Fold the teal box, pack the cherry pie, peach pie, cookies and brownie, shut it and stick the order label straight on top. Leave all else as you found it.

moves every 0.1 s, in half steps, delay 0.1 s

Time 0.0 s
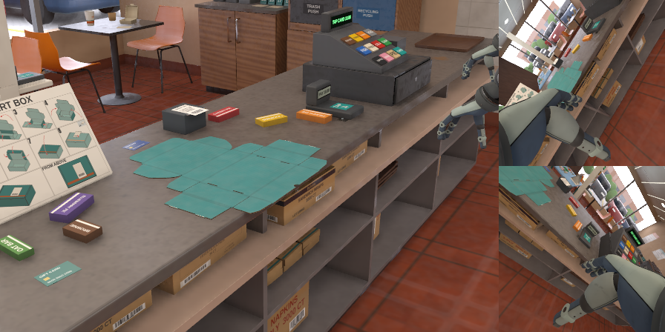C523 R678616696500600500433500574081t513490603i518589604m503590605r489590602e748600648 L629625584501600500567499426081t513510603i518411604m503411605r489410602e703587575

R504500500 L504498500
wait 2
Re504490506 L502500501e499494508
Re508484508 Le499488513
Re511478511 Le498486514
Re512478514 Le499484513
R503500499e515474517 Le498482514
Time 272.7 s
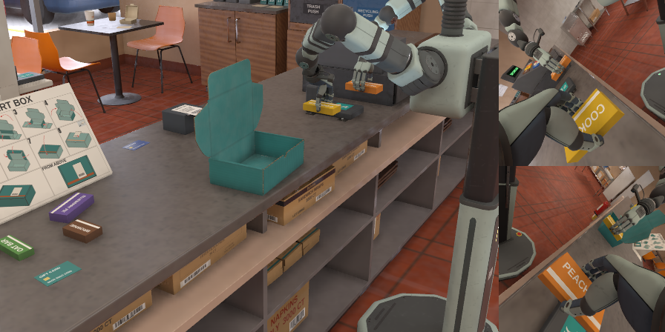C523 R605640770508599511443514419050t513505605i517568606m504568606r490568602e669546785 L559640706500600500442500418051t513495604i517432605m503431605r489431602e556560625

B491535505
B489543506
B487550507
B485556508
B484560508
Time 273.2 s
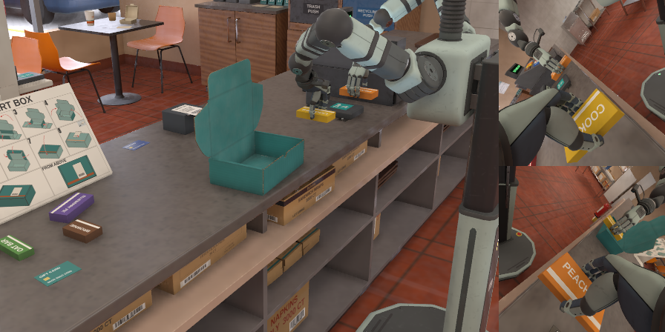C523 R596640750508599511444514418050t513505605i517568606m504568606r490568602e660546766 L551640685500600500444500417051t513495604i517432605m503431605r489431602e550560604

B484563509
B483565509
B483566510
B483566509
B484564509
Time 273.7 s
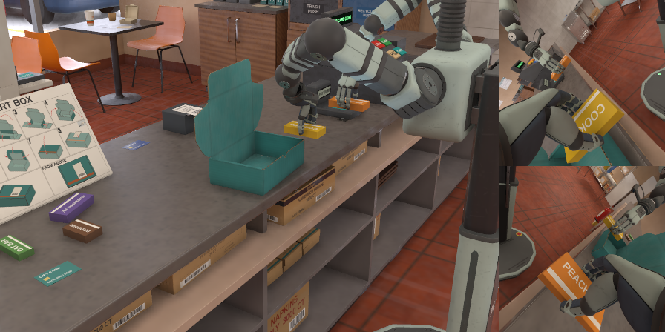C523 R581640716508599512447514416050t513505605i517568606m504568606r490568602e646546734 L539640649500600500446500416051t513495604i517432605m503431605r489431602e541560569

Lt499481499i500510499m500505500r501503499 B484560508
B485555508
B487549507
B489543506
B491535505
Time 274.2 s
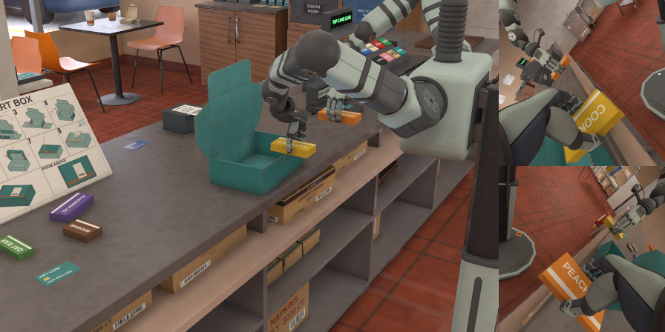C523 R569640683507599512449514415050t513505605i517568606m504568606r490568602e633546704 L529640615500600500449500414051t512495605i517432605m503431606r490431602e533560536

B493527504
B496517502
B498508501
Rt500518499i501489499m500495499r500497499
hold
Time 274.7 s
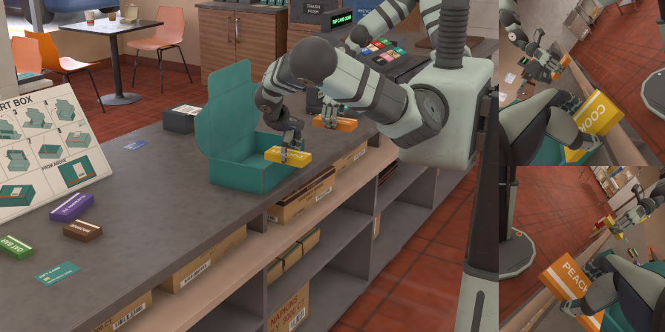C523 R564640670507599512450514414050t513505605i517568606m504568606r490568602e628546692 L525640602500600500450500413051t512495605i517432605m503431606r490431602e530560522

hold
hold
hold
R458502495 L477504529t501481498
R416508497 L452508567
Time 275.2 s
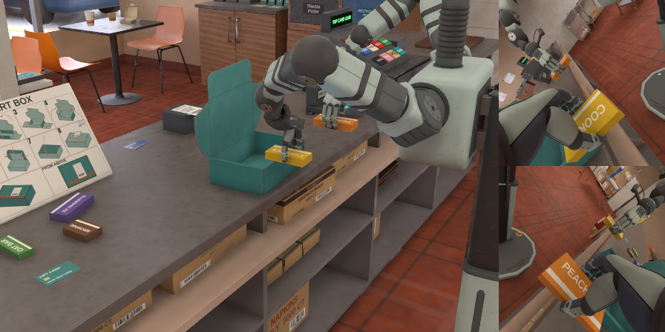C523 R565640671507599512450514414050t513505605i518568606m504568605r489568602e628546692 L525640603500600500450500413051t512495605i517432605m503431606r490431602e530560522

R393514501 L437514586
R393514501 L437514588
R398512496 L443512582
R403508494 L448508578
R404508492501498503500 L448506578502498501500
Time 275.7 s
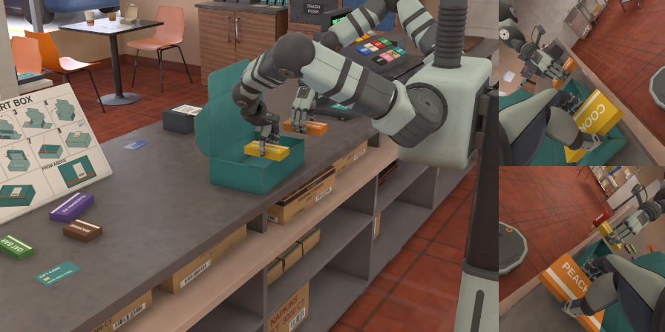C523 R539644670508599512451514414050t513505605i518568606m504568605r489568602e606553689 L510644623501600499450500413051t513495605i517432605m503431606r490431602e523562545

R401510493 L446512577
R406518497 L453530565
R418530498 L465552548
R453560498 L483574525
R486584496502500501500 L497586507
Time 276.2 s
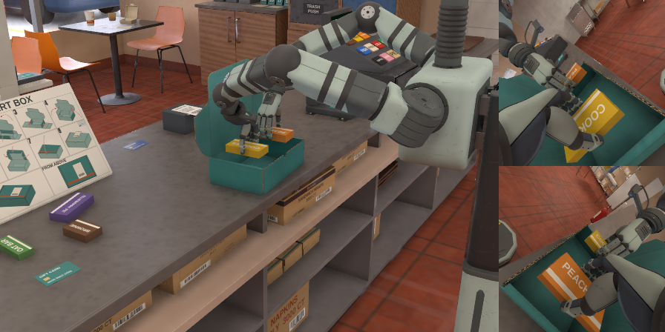C523 R514648669507599512451514414050t513505605i518568606m504568605r489568602e587567681 L497651641501600500450500413051t513495605i517432605m503431606r490431602e519573565

R504582500 L503580497
R506566500 L505562498
R504548500 L504544500
R504534500t500514499i499492499m500496499r500498500 L503532499t500486499i499508499m501504499r500502500
R504516500t500505500i500497500m500499500r500499500 L501518498t500495500i500503500m500501500r500501500
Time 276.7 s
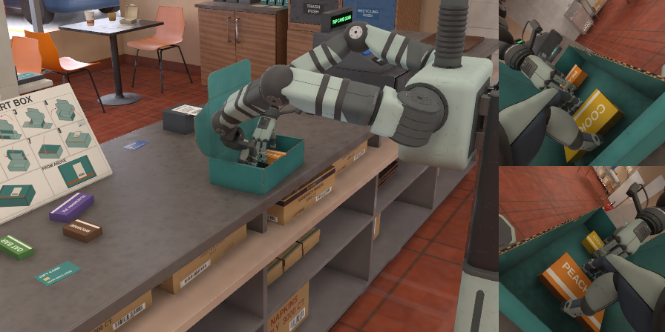C523 R512667668507599512451514414050t513505605i518568606m504568605r489568602e581580681 L497670642501600500451500413051t513495605i517432605m503431606r490431602e517585570

R503504499t500499500i500501500m500501500r500501500 Lt500501500i500499500m500499500r500499500
R503498499 L503498497
Ri500501500m500501500r500501500 Li500499500m500499500r500499500
Rt500499500i500501500m500501500r500501500 Lt500501500i500499500m500499500r500498500
Rt500498500i500503500m500503500r500503500 Lt500502500i500497500m500497500r500497500
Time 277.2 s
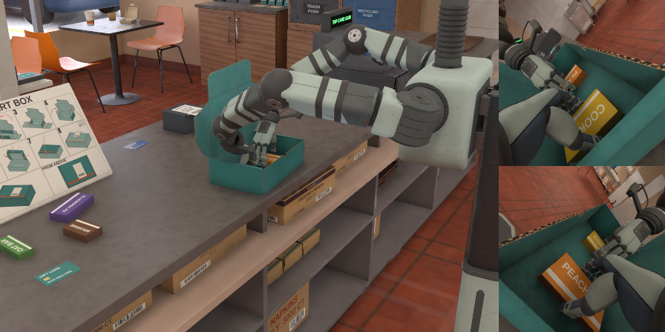C523 R512669668507599512451514414054t513503605i518569606m504570605r489569602e580581681 L497672642500600500451500413055t513497604i517430605m504430606r490430602e517586570

Rt500494500i500508500m500508500r500509500 Lt500506500i500491500m500492500r500492500
Ri500508500m500508500r500509500 Lt500505500i500493500
Rt500497500 Lt500502500
Rt500501500 Lt500498500
Rt500503500
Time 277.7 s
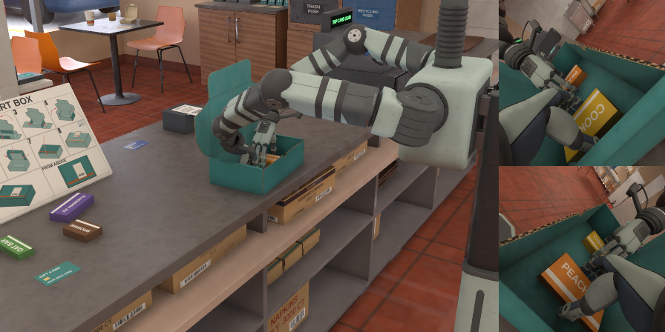C523 R512669668507599512451514414068t513497605i518578606m504578606r489578602e580581681 L497672642500600500451500413067t513502604i517422605m503422606r490422602e517586570

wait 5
L504498502
hold
hold
hold
R504452500 L503456499
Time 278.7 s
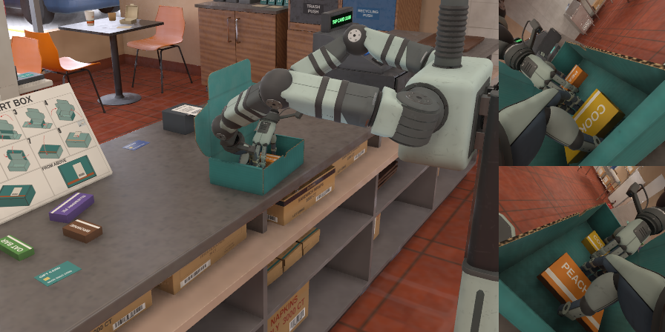C523 R512669668507599512451514414065t513500605i518578606m504578605r489578602e580581681 L497672642500600500451500413065t513500604i517422605m503422606r490421602e517586570

R506408502t500499500i499501500m500501500r500502500 L504414500t500501500i500498500m500499500r500498500e504458484
R512390507499506502500 L505390498
R526408515499514502500t500498500i500502500m500502500r500502500 L507398490t500502500
R547440533498532504500e560450538 L507424464t500502500i500498500m500498500r500498500
R568472550498548504500t500498500i500502500m500502500r500502500 L511456433500498500500r500499500
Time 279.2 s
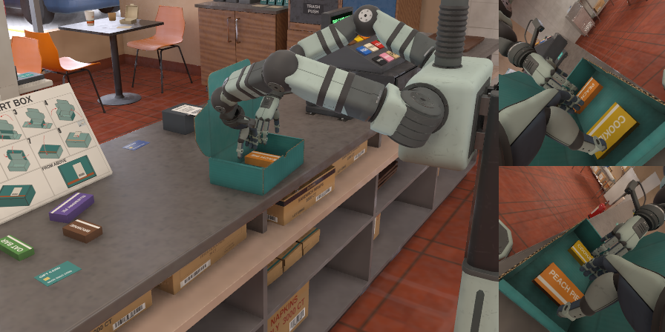C523 R515649671506599512445513417068t513499605i518580606m504580605r489580602e587568682 L497651641500600500451500413068t513501604i517420605m503421606r490420602e519575566

R582488558498556504500m500502500 L514478410t500503500i500497500m500497500r500497500
R584490559498558504500t500498500i500502500m500502500r500502500 L516484400500498500500t500502500i500499500r500499500
R582490557498558504500m500502500r500502500 L515486393t500503500i500497500m500497500r500497500
R582490557500558504500t500498500i500502500m500502500r500502500 L514486395i500499500
R582490558500558504500t500498500m500502500r500502500 L513486397498498499500t500503500i500497500m500496500r500496500
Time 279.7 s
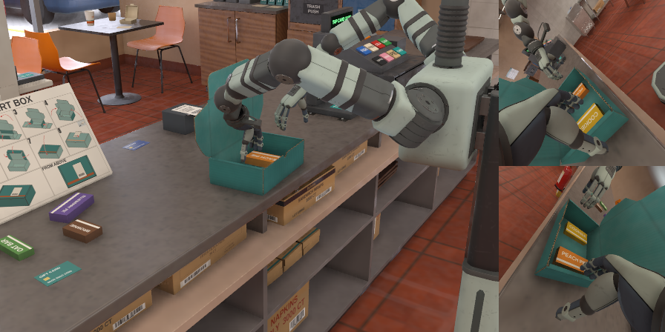C523 R535646686507600506411509455074t513496604i518583606m504582606r489583602e611557695 L500645617500600501452501412076t513505604i518416605m503417606r490417602e521565544

R582490558500558504500t500498500i500502500m500502500r500502500e591494526 L515486398t500501500i500499500m500498500r500498500
R582490558498558504500m500502500r500502500 L515486398500498500500t500503500i500497500m500497500r500497500
R582490558498558504500t500498500i500502500m500502500r500502500 L515488398500498500500
R582490558500556504500m500502500r500502500 L516486396498498499500e537500422
R582490558500556504500t500498500i500502500m500503500r500502500 L513488401498498499500
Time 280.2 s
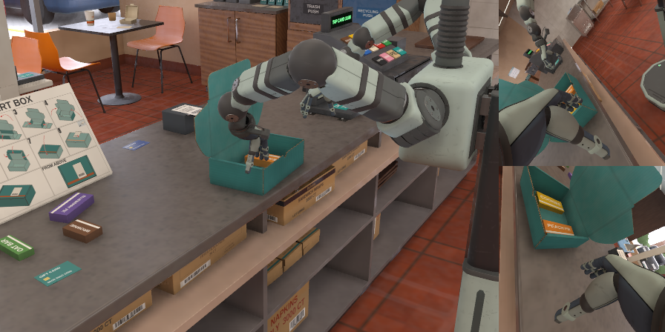C523 R556643702505600502400505507080t513493604i518585606m504585606r489586602e636555701 L504642590500600501454501411081t513509604i518414605m503413606r490413602e529561522

R580490558500558504500 L509492439
R576492556498556504500
R559494545499542502500 L501498498
R539496532499528502500
R528498521500520500500e510492491 L500500500
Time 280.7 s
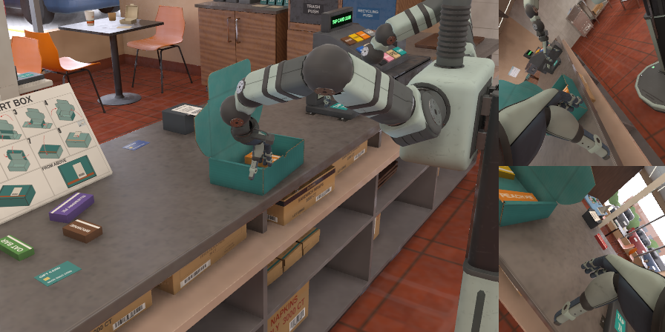C523 R574641716501600500413501550081t513492604i518587605m504588606r489587602e655557701 L505640579500600500454500411081t513509603i518415605m503413606r490412602e535562511

R528498516500518500500e470438457
R530494517502520501500e442408432
R528492516501518503500e447428441
R517496507499510502500e473470471
hold
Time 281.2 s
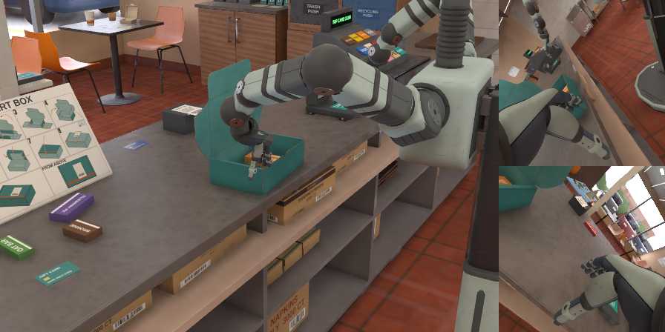C523 R581640720500600500423500564081t513492604i518587605m504588606r489587602e649544690 L505641579500600500454500411081t513509603i518415605m503413606r490412602e535562512

hold
hold
hold
hold
hold
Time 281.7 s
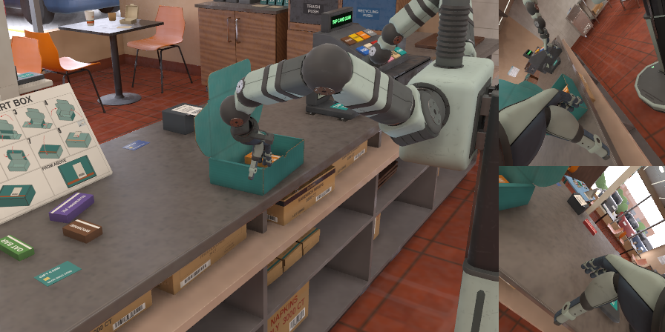C523 R581641721500600500423500564081t513492604i518587605m504588606r489587602e648543689 L505640580500600500454500411081t513509603i518415605m503413606r490412602e535562512

R501498498 L502500496
R501498498
hold
hold
hold
B503497504
